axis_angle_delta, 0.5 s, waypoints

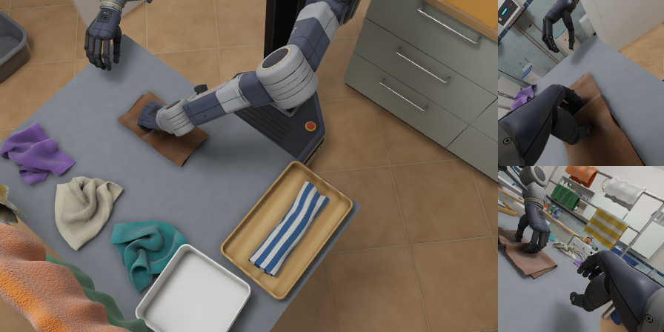R 430 -259 81, 50 30 -82, 75 32 58, 41, tips 15 19 124, 21 75 125, 4 75 125, -12 75 122, -27 77 110. L 472 -36 21, -1 -2 -100, 0 100 -2, 36, tips 16 -24 123, 21 -73 125, 4 -76 125, -12 -72 122, -28 -75 109. Base. Camera 766 494 1099, -30 -23 -93, -61 79 0

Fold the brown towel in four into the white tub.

right position: 0.0 0.0 0.0; gripper: 4.1; thumb: 0.0 0.0 0.0; middle: 0.0 0.0 0.0; ring: 0.0 0.0 0.0; little: 0.0 0.0 0.0
left position: 0.0 0.0 0.0; gripper: 2.6; thumb: 0.0 -0.4 0.0; index: 0.0 0.5 0.0; middle: 0.0 0.6 0.0; ring: 0.0 0.6 0.0; little: 0.0 0.6 0.0
base: 0.0 0.0 0.0
